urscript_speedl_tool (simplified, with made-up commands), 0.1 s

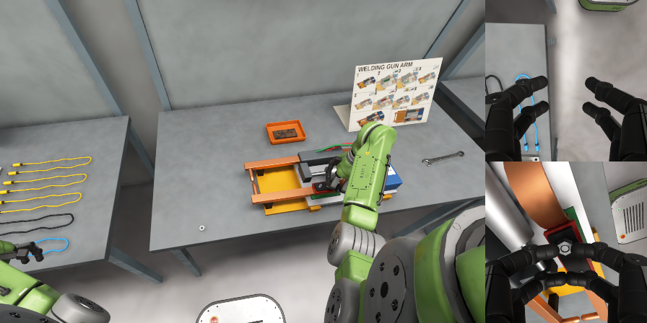R 320 717 422, -17 99 4, -22 0 -98, 11, tips 18 -14 130, 18 13 131, -18 6 128, -18 -7 127. L -566 660 116, 0 100 0, 16 0 -99, 45, tips 19 31 146, 18 -31 146, -18 -31 147, -18 31 146. Base. Head -9 54. Camera 825, 0 81 58, 100 0 0

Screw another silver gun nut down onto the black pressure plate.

right: speedl(in_tool([-0.002, -0.033, 0.000, 0.36, 0.02, 2.09]), a=5)
right: rq_move(255)
right: set_thumb([-0.001, -0.012, 0.006])
right: set_index([0.000, 0.011, 0.009])
right: set_middle([0.000, 0.012, 0.007])
right: set_ring([0.000, 0.000, 0.000])
left: speedl(in_tool([0.000, 0.000, 0.000, 0.00, 0.00, 0.00]), a=5)
left: rq_move(163)
left: set_thumb([0.000, 0.000, 0.000])
left: set_index([0.000, 0.000, 0.000])
left: set_middle([0.000, 0.000, 0.000])
left: set_ring([0.000, 0.000, 0.000])
set_base([0.000, 0.000, 0.00])
set_head([0.00, 0.00])
